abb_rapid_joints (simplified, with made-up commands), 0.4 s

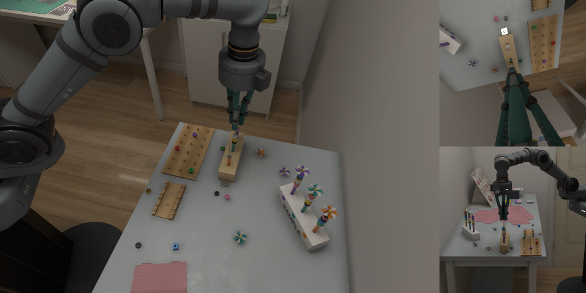R joints -3 -6 44 56 -29 97 65, 668 86 174, -1 0 -100, -100 -9 0, 14. Torso joints 692. Base. Camera 536 -385 647, 12 63 -77, 99 -17 1
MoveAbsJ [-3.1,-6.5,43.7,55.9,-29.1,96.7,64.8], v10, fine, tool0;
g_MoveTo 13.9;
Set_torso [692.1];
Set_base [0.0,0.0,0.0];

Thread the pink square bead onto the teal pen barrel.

MoveAbsJ [-3.2,-6.5,44.4,58.1,-27.4,92.7,67.3], v40, fine, tool0;
g_MoveTo 0.0;
